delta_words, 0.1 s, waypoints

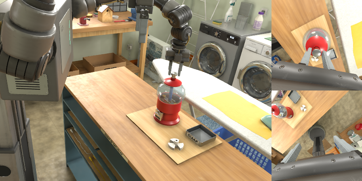R 35 248 824, 0 100 0, 7 0 -100, 110. L 237 546 1186, 0 100 0, 100 0 -6, 35. Base. Camera 828, 4 49 87, 100 -8 0

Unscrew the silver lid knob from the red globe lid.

R right 0 L right 0 cw 15 close 12 B501500500
